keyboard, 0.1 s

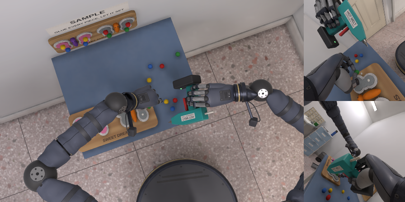R 138 1220 176, -72 69 7, -68 -69 -23, 22, tips 16 27 125, 20 64 125, 4 63 125, -12 61 122, -28 60 108. L -15 1331 178, 0 100 0, -94 0 -34, 1, tips 18 -34 106, 19 -56 108, 7 -45 63, -10 -41 57, -22 -41 52. Base. Camera 2164, 0 99 14, 100 0 0

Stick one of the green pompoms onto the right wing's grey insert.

R> a4 w2 x15 thumb -2 -1 0 index 0 -1 -1 L> a7 f7 s9 x1 ring -1 -1 -1
